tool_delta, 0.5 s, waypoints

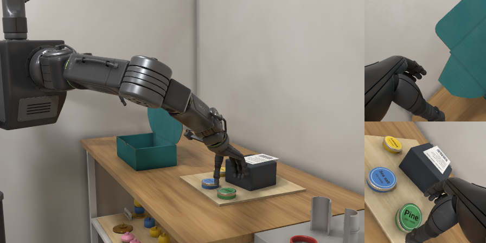R 126 398 1247, 0 100 0, 74 0 67, 72, tips 13 -3 105, 17 82 106, 3 82 106, -11 82 102, -24 82 89. L -208 243 1866, 55 83 10, -81 56 -15, 72, tips 13 3 105, 18 -82 105, 3 -82 105, -10 -82 102, -23 -81 89. Base. Camera 464, 0 18 98, 100 1 0

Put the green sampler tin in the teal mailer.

R502500530500500500480t500511500i500490500m500489500r500488500l500490503 L500500500500500500501t500500500m500500500r500500500l500498500 B500500500
